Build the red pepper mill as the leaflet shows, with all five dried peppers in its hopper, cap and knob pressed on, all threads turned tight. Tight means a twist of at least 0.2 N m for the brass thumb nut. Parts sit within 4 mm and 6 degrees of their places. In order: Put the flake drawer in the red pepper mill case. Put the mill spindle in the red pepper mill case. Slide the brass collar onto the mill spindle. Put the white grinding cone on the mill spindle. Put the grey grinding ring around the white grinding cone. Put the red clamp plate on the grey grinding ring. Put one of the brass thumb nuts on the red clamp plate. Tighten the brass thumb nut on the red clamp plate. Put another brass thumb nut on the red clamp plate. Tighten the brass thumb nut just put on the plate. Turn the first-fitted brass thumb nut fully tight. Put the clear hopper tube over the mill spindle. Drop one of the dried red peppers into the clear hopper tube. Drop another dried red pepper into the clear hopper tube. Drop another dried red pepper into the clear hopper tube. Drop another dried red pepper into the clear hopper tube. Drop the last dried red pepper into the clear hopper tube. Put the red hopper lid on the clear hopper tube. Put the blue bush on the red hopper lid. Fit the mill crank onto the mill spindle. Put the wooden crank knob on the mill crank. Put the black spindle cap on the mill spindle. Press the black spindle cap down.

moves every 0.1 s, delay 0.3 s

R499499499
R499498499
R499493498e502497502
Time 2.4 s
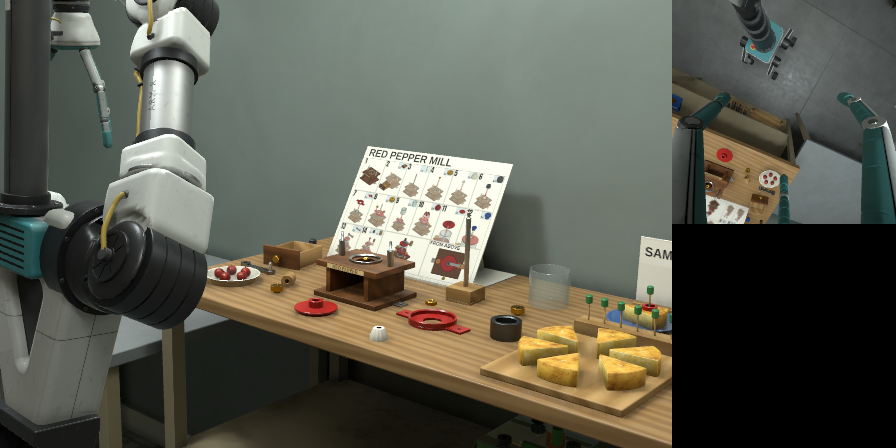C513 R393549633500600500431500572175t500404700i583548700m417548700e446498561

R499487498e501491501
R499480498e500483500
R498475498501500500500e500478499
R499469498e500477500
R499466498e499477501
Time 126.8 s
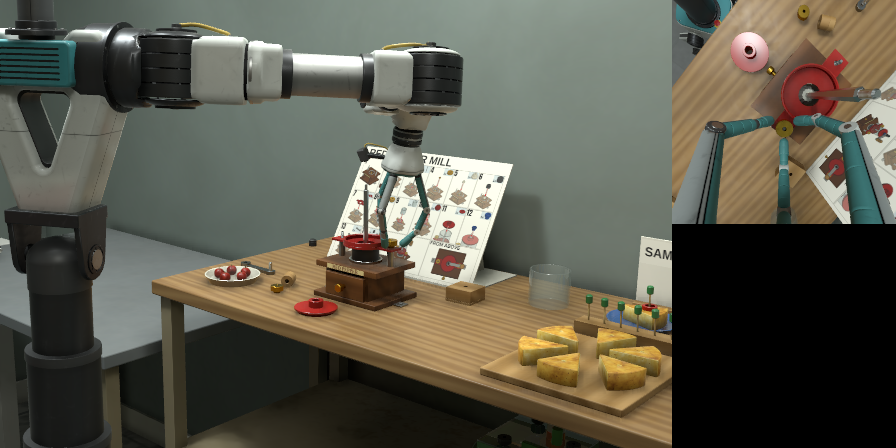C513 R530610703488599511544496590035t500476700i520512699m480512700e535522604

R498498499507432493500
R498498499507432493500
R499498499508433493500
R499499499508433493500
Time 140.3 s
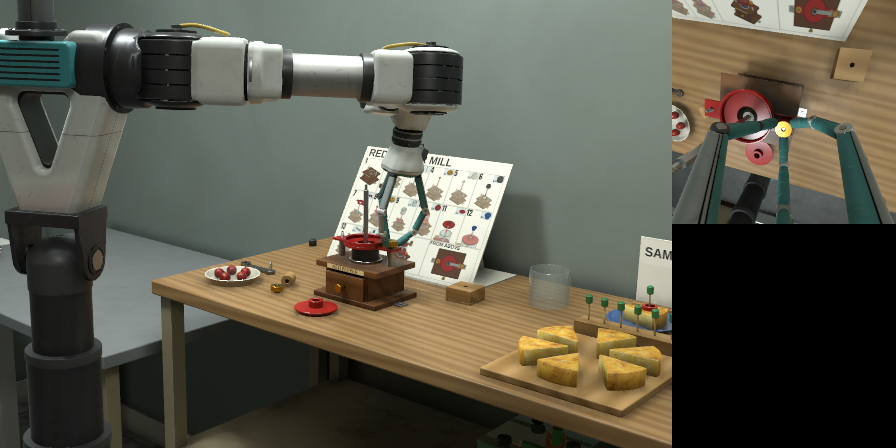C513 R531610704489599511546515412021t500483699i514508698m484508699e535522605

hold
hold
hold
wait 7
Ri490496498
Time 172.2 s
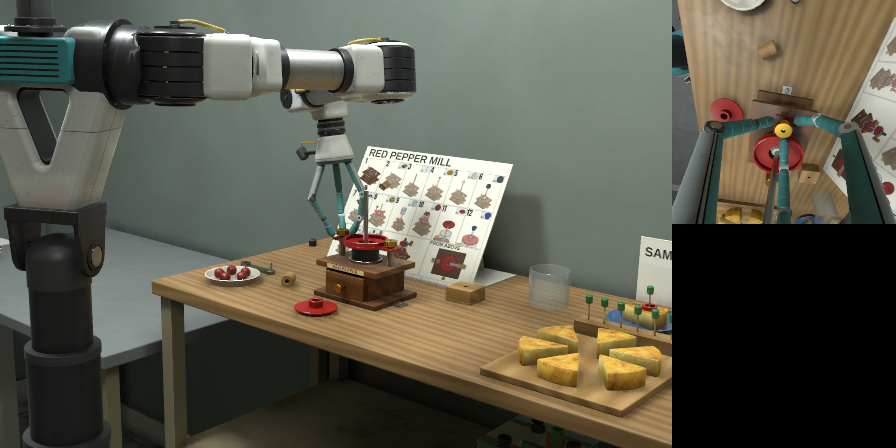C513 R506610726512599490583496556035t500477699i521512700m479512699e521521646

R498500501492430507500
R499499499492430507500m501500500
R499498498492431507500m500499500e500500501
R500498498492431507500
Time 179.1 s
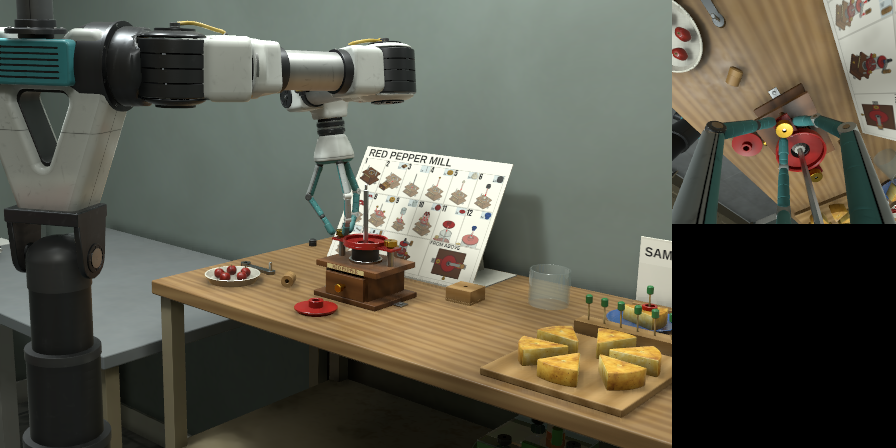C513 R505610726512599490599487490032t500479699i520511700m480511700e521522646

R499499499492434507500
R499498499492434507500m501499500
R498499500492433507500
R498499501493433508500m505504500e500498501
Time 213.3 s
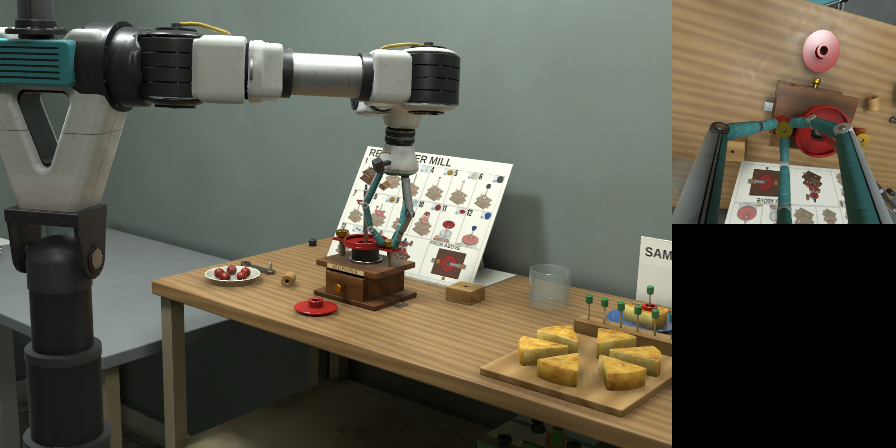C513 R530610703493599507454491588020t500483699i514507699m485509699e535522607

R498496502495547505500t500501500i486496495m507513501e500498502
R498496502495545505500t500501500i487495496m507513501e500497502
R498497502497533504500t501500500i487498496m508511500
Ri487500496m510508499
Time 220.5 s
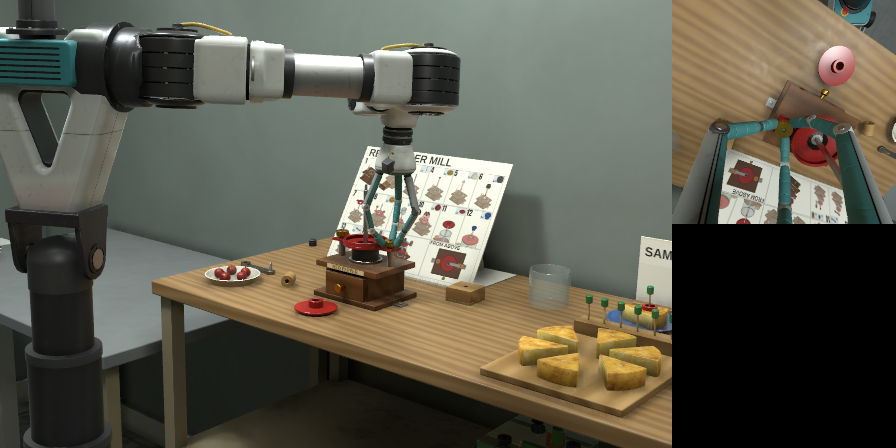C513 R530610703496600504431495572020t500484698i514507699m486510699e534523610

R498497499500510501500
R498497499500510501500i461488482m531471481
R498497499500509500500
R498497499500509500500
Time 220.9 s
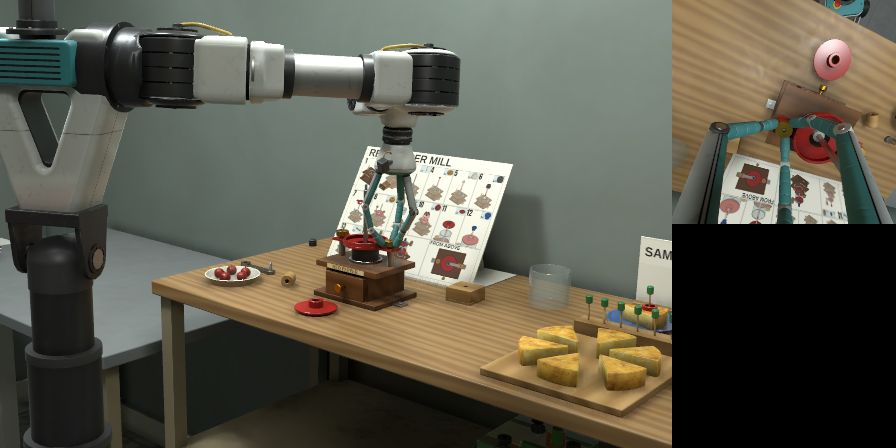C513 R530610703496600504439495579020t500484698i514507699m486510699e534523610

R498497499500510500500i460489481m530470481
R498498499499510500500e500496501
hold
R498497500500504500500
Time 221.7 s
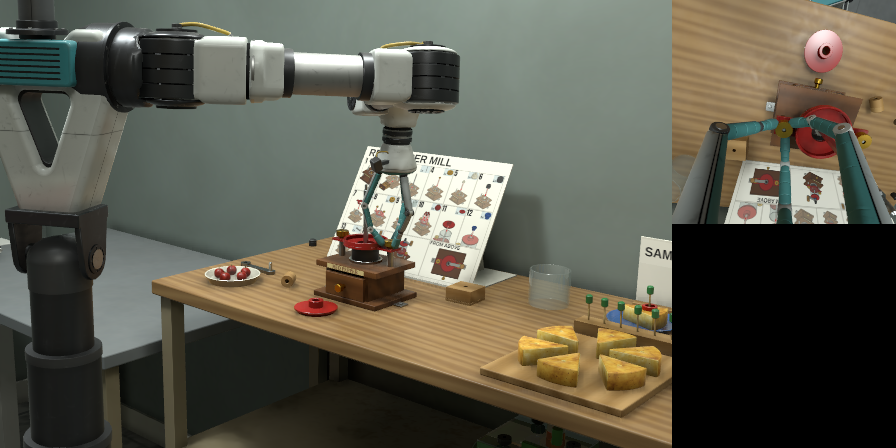C513 R530610703496600503453495588020t500484698i514507699m486510699e534522610

R501497497507503508500t500515495i473499490m516476490
R501497497506516509500t500512497i479499493m513480493
R500497498501530507500t500509497i483497494m512485494
R499497499497541506500t500507498i486496495m511488495
R498497499495546505500t500506499i486497496m510490496
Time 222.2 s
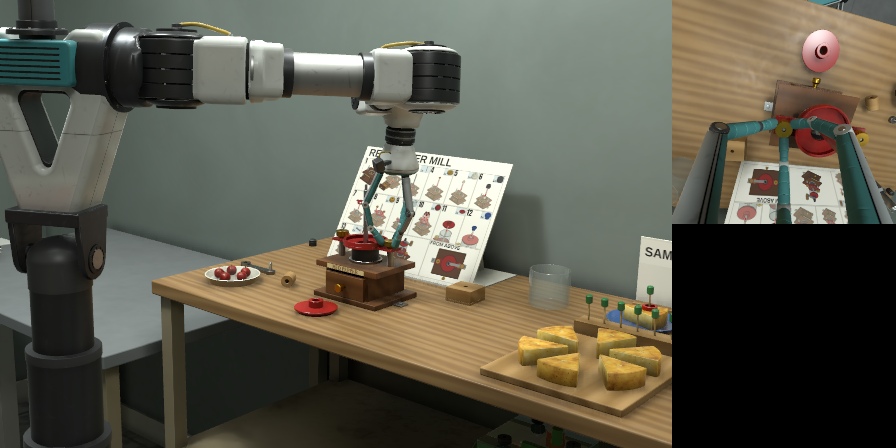C513 R530610703492599507454490588020t500483699i513510699m485508699e535522607

R497497499495548505500t500505499i487496496m511497497
R497498499495545505500i489495497m509496497
R498498499496533503500t500505499i490497497
R498498499498518502500i489499497m507492497
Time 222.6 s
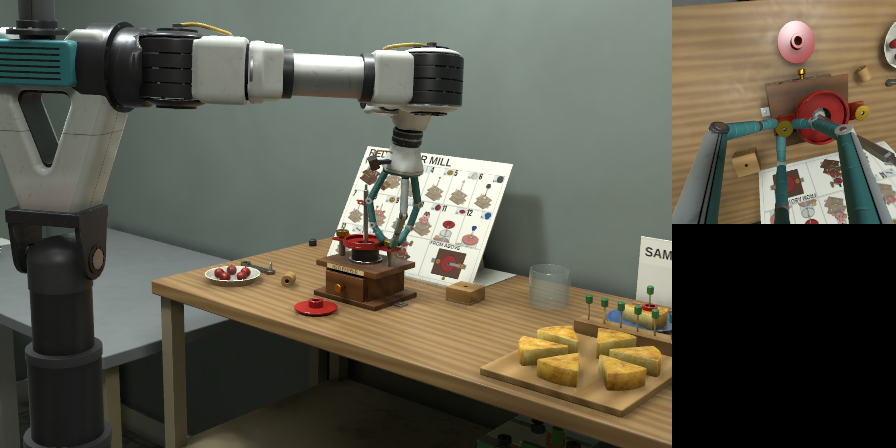C513 R530610704488599510491489599022t500483699i514511699m484505699e535522605

Rt500504499i490501497m507490497
Rm506490497
Ri491501498
hold
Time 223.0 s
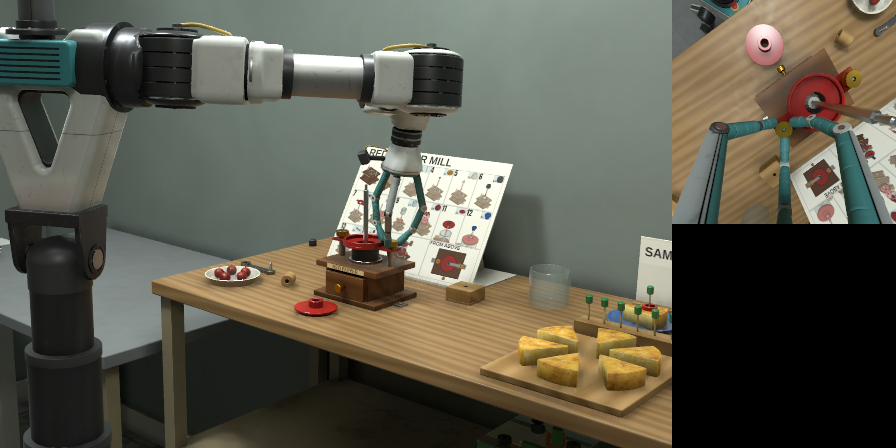C513 R530610704489599510532494595022t500482699i515507700m485510700e535523605

Rt500502500i497498499m503495499
R499497498t500501500i502497500m500501500
Rt500499500i502498500m499501500
R499498499t500499500i502499500m498501500
R498499499501489499500t500498500i502500500m498501500
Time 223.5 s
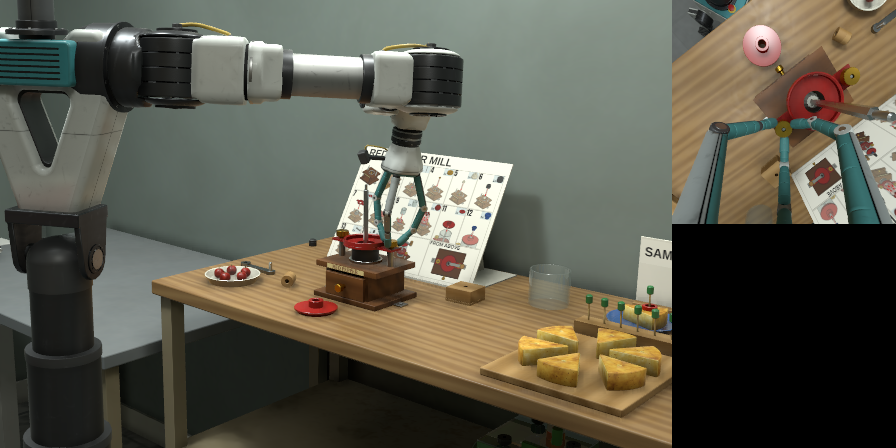C513 R530610704488599510533494594023t500482699i514510700m484510700e535523605

R498499499504470497500t500497500i502500500m497501500e500499501
R498499499506453495500t500496500i504502500m497501500
R498499499507443493500
R498499499507440493500
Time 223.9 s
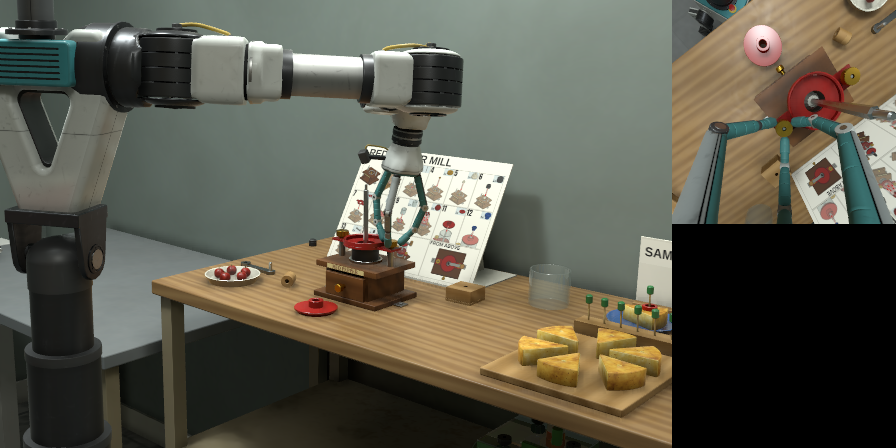C513 R530610703488599510531494595027t500481700i517510700m482512700e535523605

R499498500507438493500e500499501
R499499500507438493500
R499499499507438493500
R498499500504448493500
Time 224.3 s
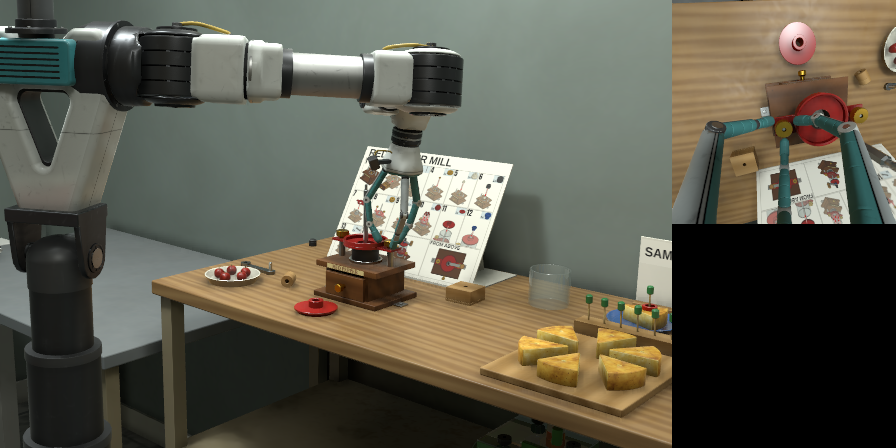C513 R530610703488599511473487595034t500477700i521511700m480513700e535523604

R496499500497467491500
R496499502494485491500
R496499502495495493500
Rm500500499
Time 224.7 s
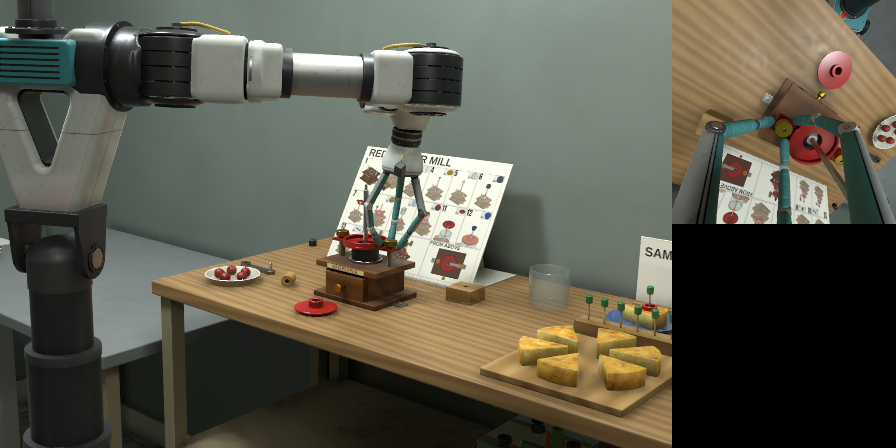C513 R530610703489599510418485555035t500477700i521512700m480513700e535523605

hold
hold
hold
hold
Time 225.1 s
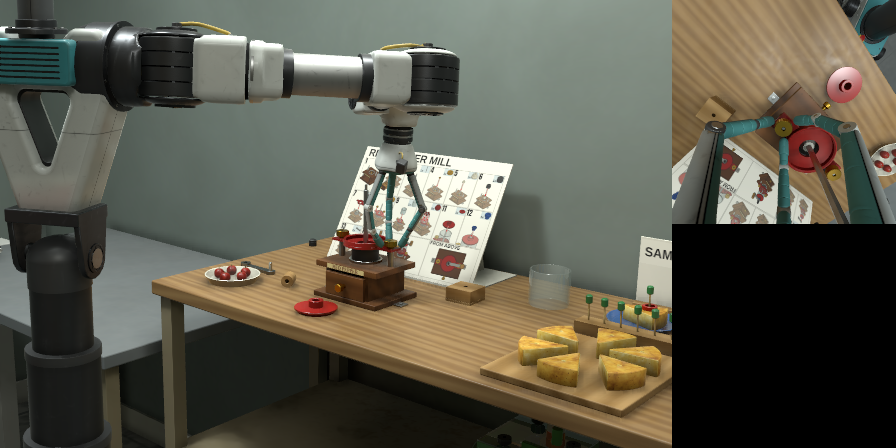C513 R530610704496600504410495544034t500477700i521512700m480511700e534523609

hold
R499499499m500500501
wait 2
Rt500505500i495497500m504498500
Rm505497500
Rt500505500i494497500m505497500
Rt500505500i494497500m505497500
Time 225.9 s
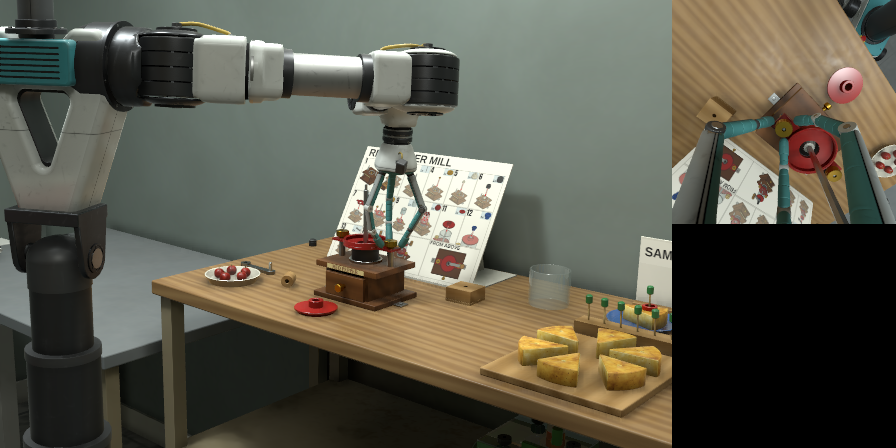C513 R530610704496600504410495544034t500477700i521512700m480511700e534523610

Rt500502499i497499499m502499499
Rt500512496i485491494m515492494
Rt500522491i472484486m528484487
Rt500529488i464479481m536479481
hold
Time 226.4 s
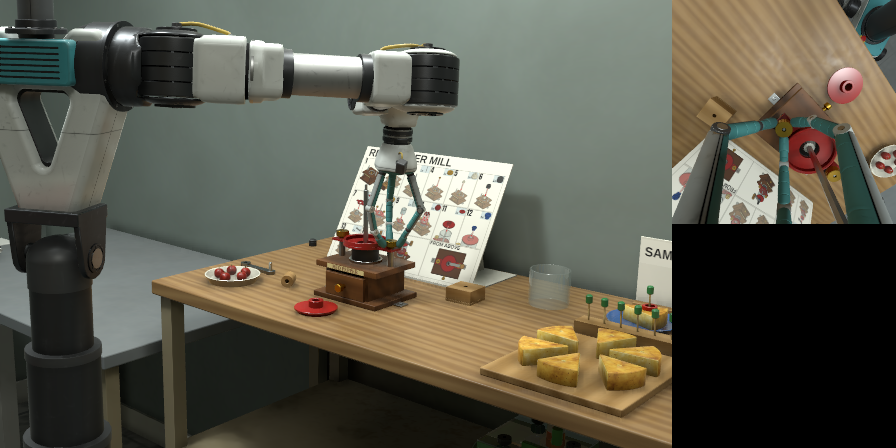C513 R530610704496600504410495544023t500482700i516509700m484509700e534523610

Rt500527489
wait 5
R498497499
hold
hold
R498497500500503500500
R498497500500506500500
R498497500500508500500
R498497499500509500500
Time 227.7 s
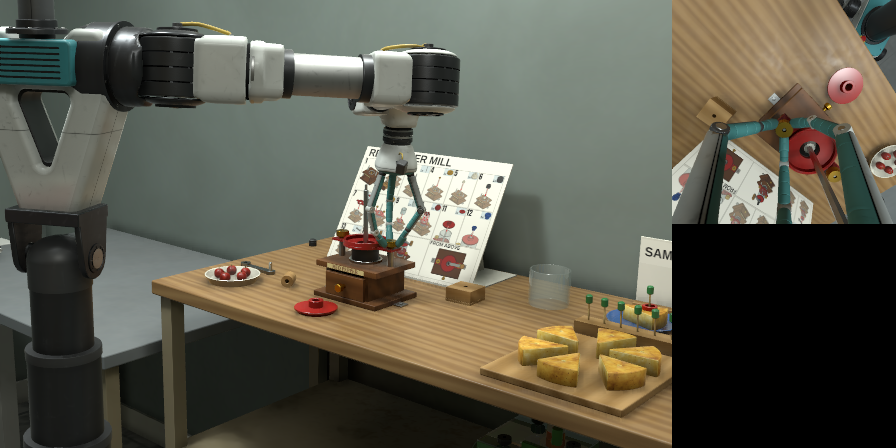C513 R530610703496600504410495544020t500484698i514508699m486508699e534523610

R498497499500509500500
R498497499500509500500i463482481m533478482
R497497499499509500500e500497501
R497497499499509501500
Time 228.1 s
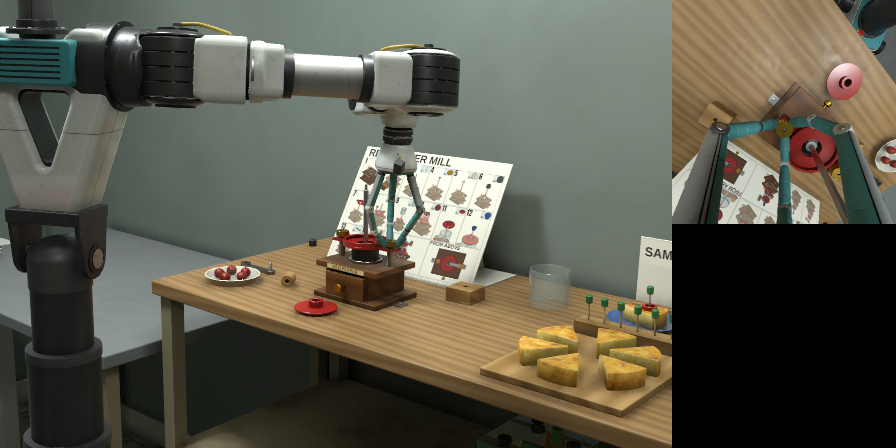C513 R530610704496600504414495551020t500484698i515507699m487509699e534523610

R497497499500509501500t500526490i462484482m532476483
R497497499500509500500
R497497498500510500500i461486481m530475483
R497497499499510500500
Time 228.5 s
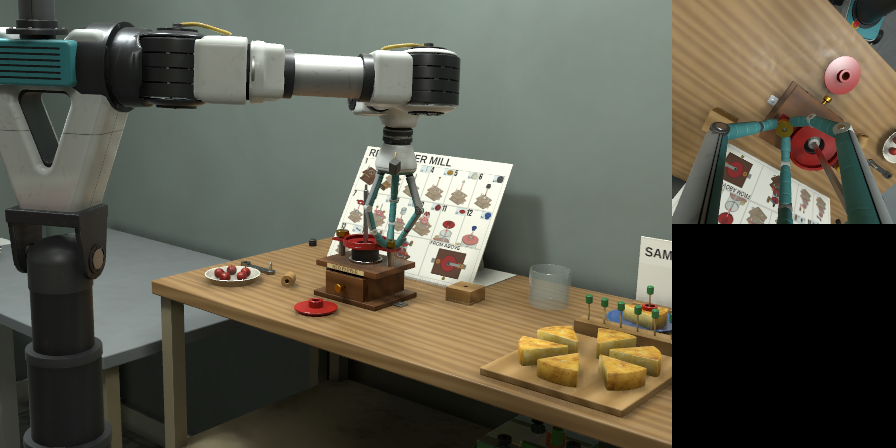C513 R530610704496600503420495560020t500484698i516506699m488510699e534522610

R497497499499510500500i459487481m529473483
R497497499500509500500i459488481m528472483
R497497498500509500500
R497497498500510501500i458490481m526471483
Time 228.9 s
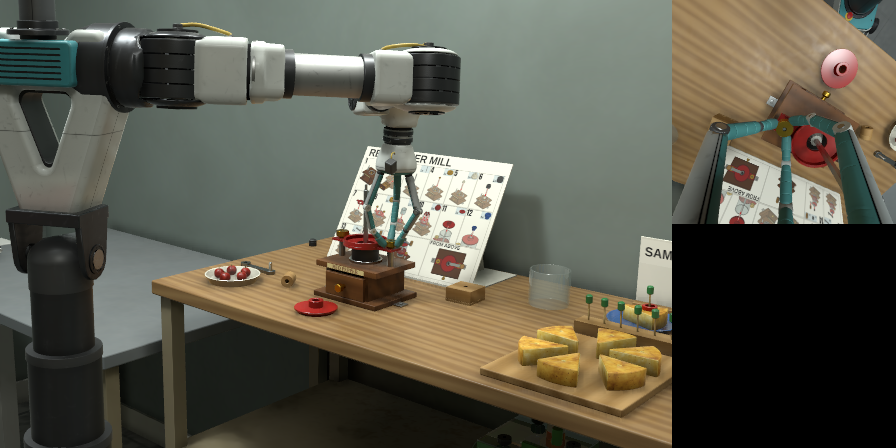C513 R531610704496600504426495568020t500484698i517505699m489511699e534522610

R497497499500510501500i457490481m527469483
R499497500500510500500i460492482m528468482
R499497500500510500500
R499497500500510500500i460494482m527466481
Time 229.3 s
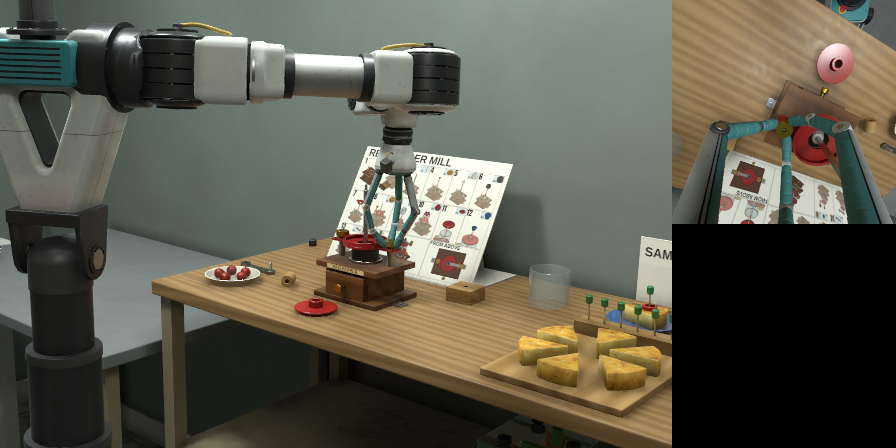C513 R530610703496600503434495575019t500484698i515504699m488512699e534523610

R499497500500510500500i459495482m527465481
R499497500500510500500i459496482m526464481
R499497500500510500500
R499497500500509500500t501526490i459498483m525462481
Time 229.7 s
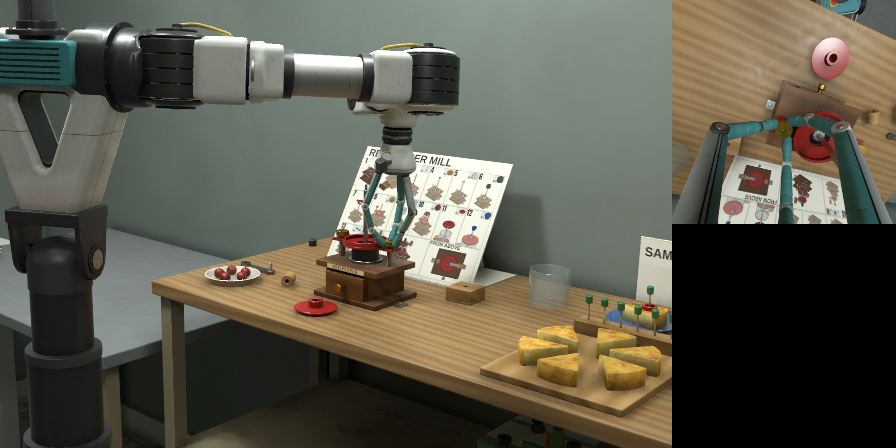C513 R530610703496600504442495581019t500484698i515503699m488513699e534523610

R499497500500507500500
Rt501526490i459500483m525461481
Rt501526490m525460480
Rt501526490i459501483m524459480
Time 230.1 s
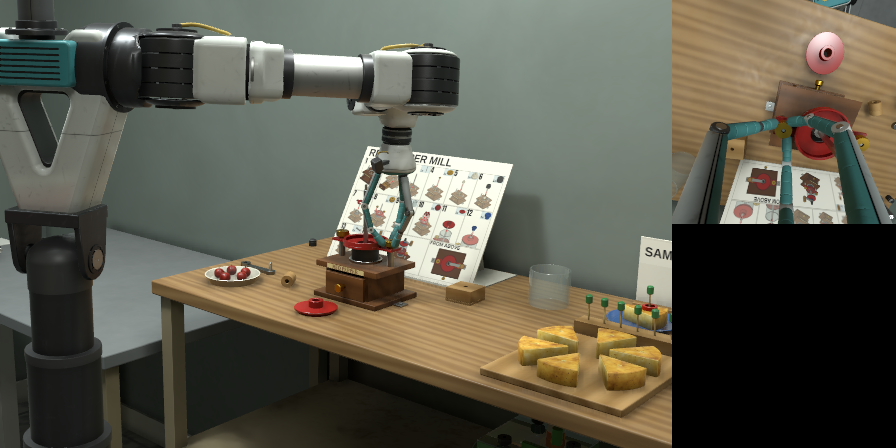C513 R530610703496600504451495587019t500484698i514503699m488512699e534523610

hold
Rt501526490i459502483
R501497500502501503500t501520493i467503488m519467486
R502497499506501507500t501515495i473503491m515473489
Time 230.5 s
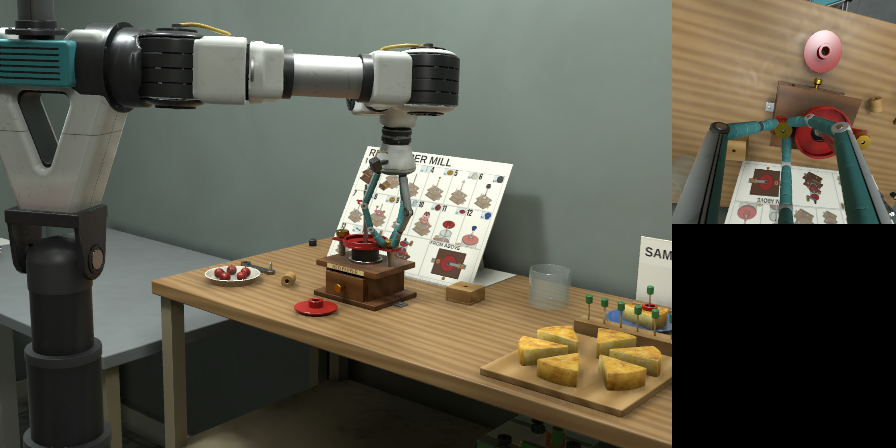C513 R530610703496600504453495588019t500484698i514504699m487512699e534523610

R502496498507509509500t501512497i479503494m512477492
R502496498504524508500t501510498i483504495m510481494
R501496499499537506500t501508498i485504496m508483495e501496494
R500497499496544505500t501508498i490499497m507485496
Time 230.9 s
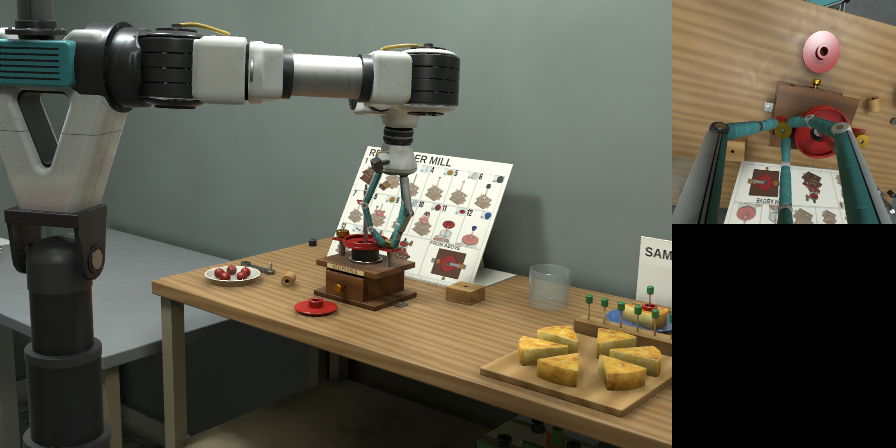C513 R530610703494600505453492588020t500483698i514504699m486511699e534523608

R499498499495547505500t501507498m507489496
R498498499495547505500t501507498i491495497m506491497
R498499499495539504500t501506498i492494497m507496497
R498499499497525503500i492496497
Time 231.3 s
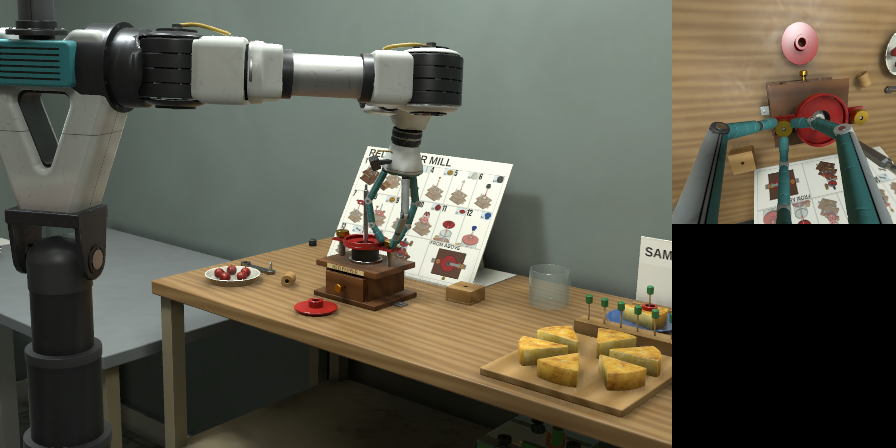C513 R530610704489599510485488598022t500482699i513511700m485508699e535522605

Rt500505499i491498497m506492497
Ri490500497m505491498
Rm504491498
hold
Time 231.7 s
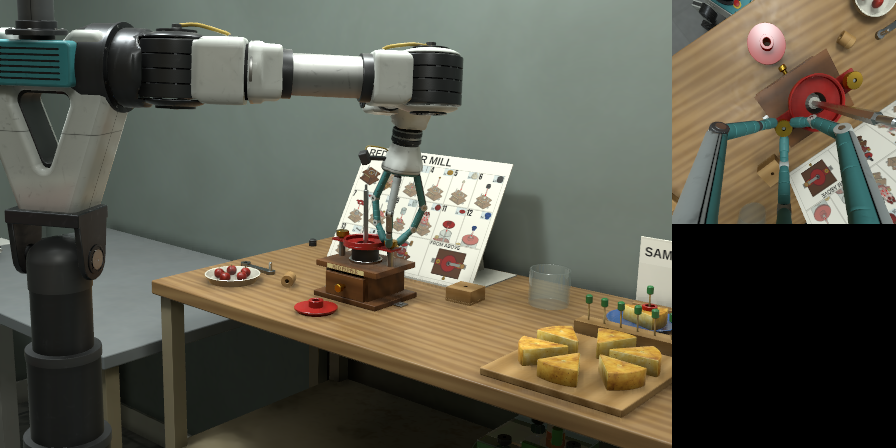C513 R530610704489599510530494595022t500482699i516508700m486509699e535522605

Ri491501498
hold
R499499498
R499500498
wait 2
R499499498t500502499i495500499m503495499
Rt500499500i500499500m500499500
Ri501500500m499500500
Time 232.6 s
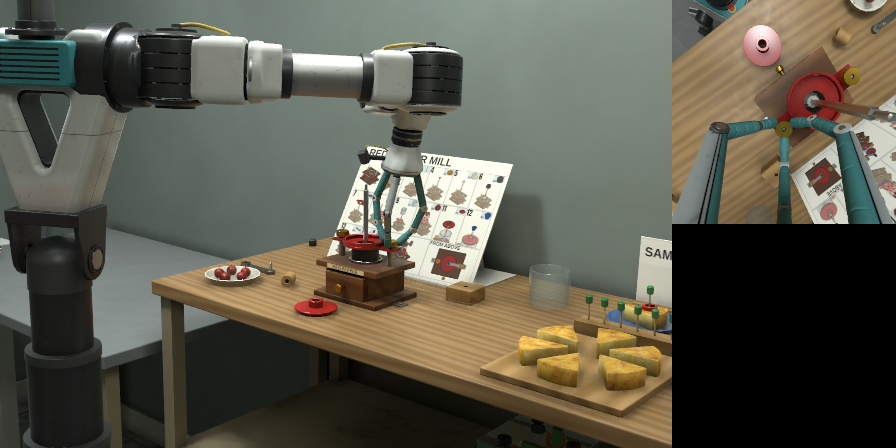C513 R530610703488599511533494594023t500482699i515508700m485510699e535522605

R499499499500497499500t500498500i501501500m498500500
R499499499502481498500t500497500i501502500m498501500
R498499500505462496500t500497500i502502500m497501500
R498499500506447494500t500497500i504502500m497502500
R498499499507440493500t500498500
R498499499507438493500i505501500e500498501
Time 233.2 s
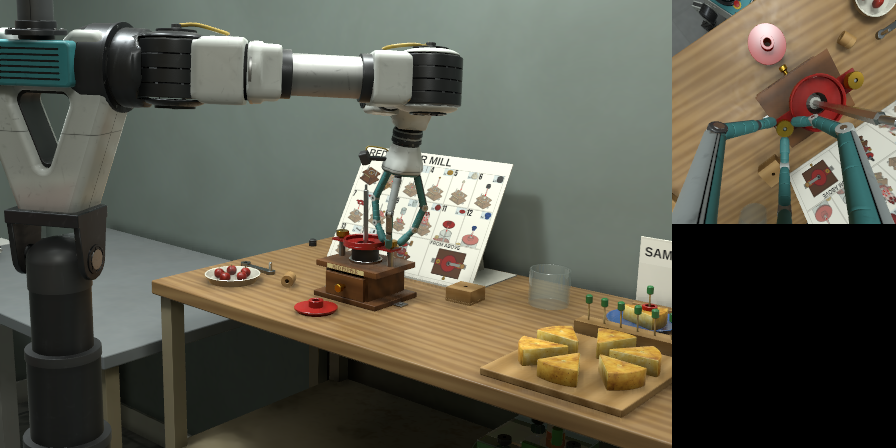C513 R530610703488599510522492597028t500479699i517510700m483511700e535522605

R499499499507438493500
R499499500507438493500
R498499500506441493500i500501500m499499500
R497499500500457492500i499500500
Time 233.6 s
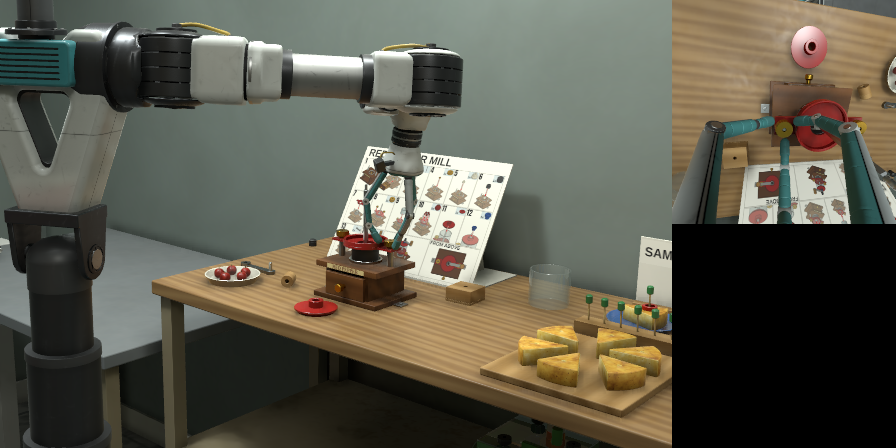C513 R530610703488599510457486589034t500477699i521512699m480513700e535523604

R496499501495476491500
R496499502494491492500
hold
hold
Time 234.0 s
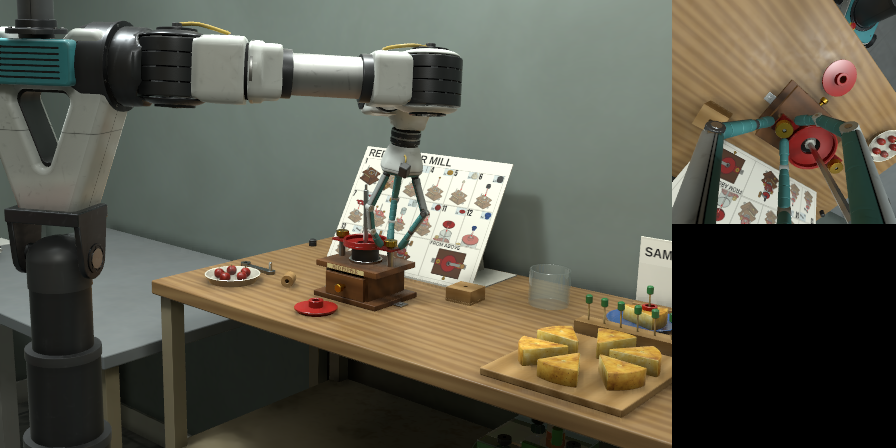C513 R530610703491599508413488548035t500477699i522512699m479512700e535523605

Rm500501500
hold
hold
hold
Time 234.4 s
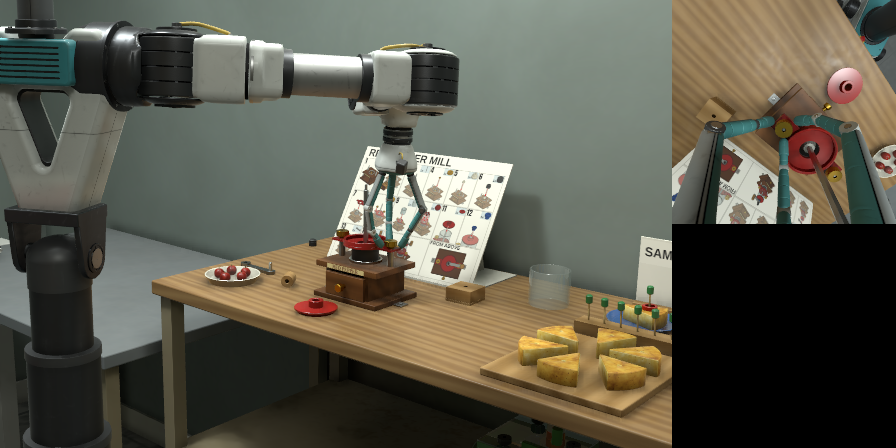C513 R530610703496600503411495544035t500477699i521512699m479511700e534523610

Rt500502500i498499500m503499500
Rt500508500i493496500m505498500
Rt500510500i491495500
Rt500505500i496498500m504497500
Rt500501500m501499500
Rt500511496i486492495m514491495
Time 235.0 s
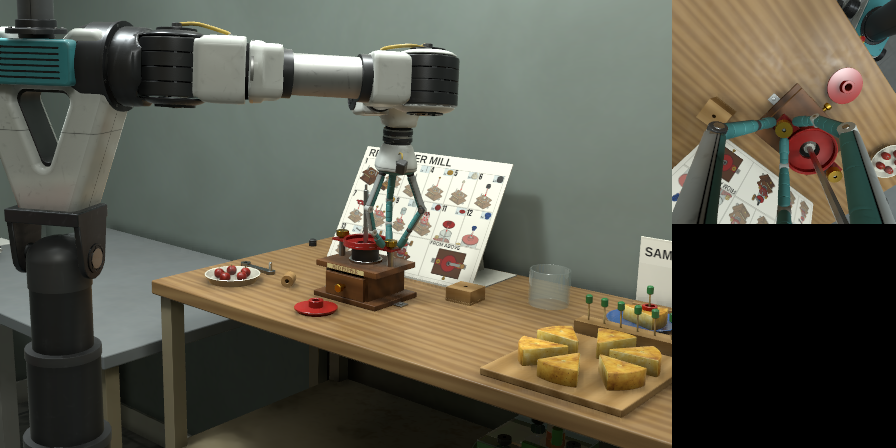C513 R530610703496600503411495545026t500481699i517509699m483510700e534523610

Rt500522491i474485488m526485488
Ri474485488
Rm525486489
Rt500519493i476484489
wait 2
R498498499500503500500t500522492i473482487m529485487
R498498499500505500500t500525490i470480484m532483484
R498498499500508500500t500528489i466478482m536481482
R498498499500508500500
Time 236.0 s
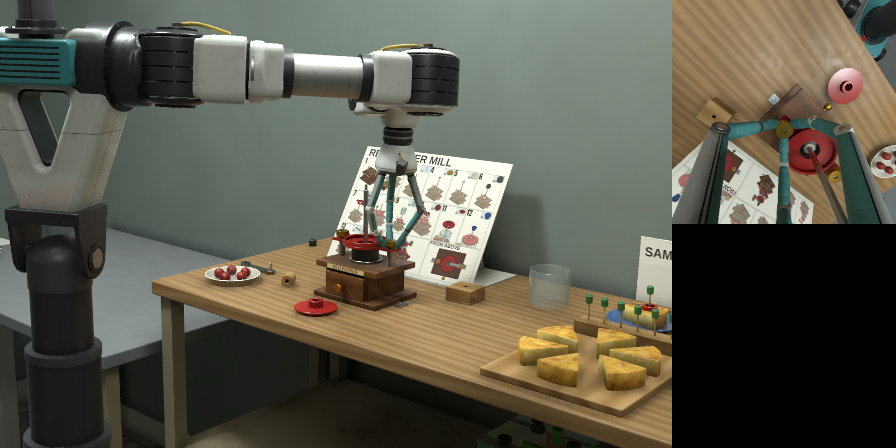C513 R530611703496600503411495545020t500484699i514509699m485509699e534523610

R498497499500509500500t500524491i470481485m531482485
R498497499500509500500t500519493i476485489m524485489
R498498499500509500500
R498498499500509500500i475486489
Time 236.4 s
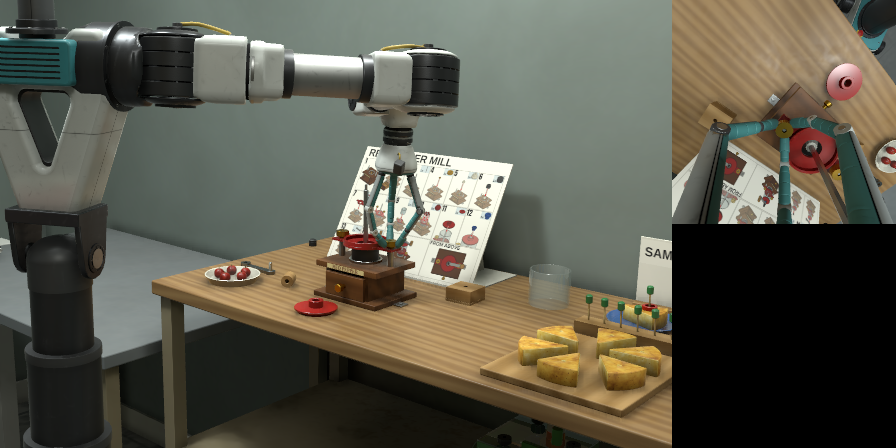C513 R530611703496600503414495551020t500485698i514508699m486510699e534523610

R498498499500509500500i474487489m523484490
R498498499499509501500t500521493i472487488m524482489
R498498499499509501500t500523491i468485485m526480486
R498498499500509500500t500526490i464484483m529477484
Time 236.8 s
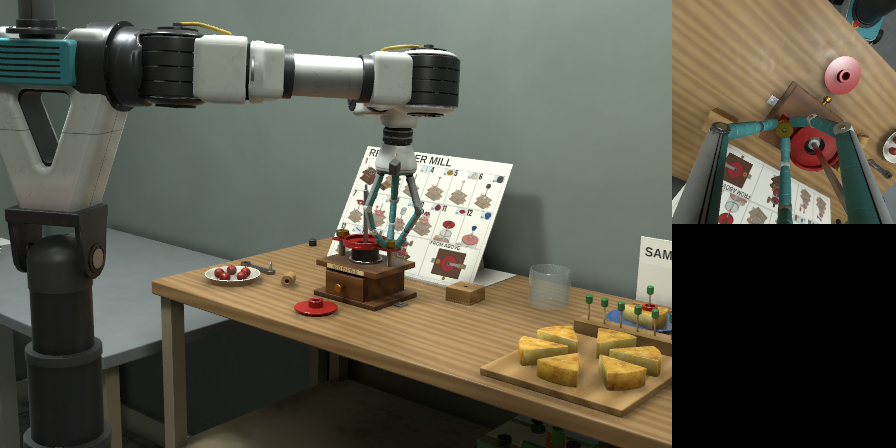C513 R530611703496600504420495560020t500484699i516506699m487511699e534523609

R498497499500509500500t500527489i462484482m530475483e500498501
R498497499500509500500i462485482
R498497499500510500500m529474483
R498498499500510500500i461486482m528473484
